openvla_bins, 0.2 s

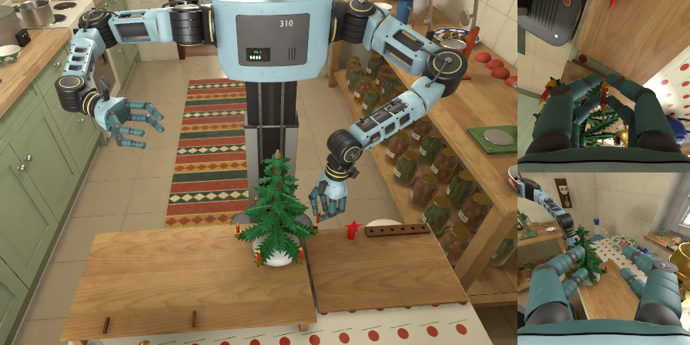R -252 -97 815, 89 42 -19, -43 62 -66, 50, tips 19 -33 131, 19 33 131, -19 33 131, -19 -33 131. L 184 112 1000, -12 79 60, 56 55 -62, 5, tips 19 10 131, 19 -11 131, -19 -11 131, -19 11 131. Base. Camera 948, -2 -74 -67

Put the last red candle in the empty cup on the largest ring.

128 128 128 128 128 128 114 128 128 128 128 128 128 128 128 128 128 128 128 127 130 127 127 128 128 11 128 128 128 128 128 128 128 128 128 128 128 128 128 128 128
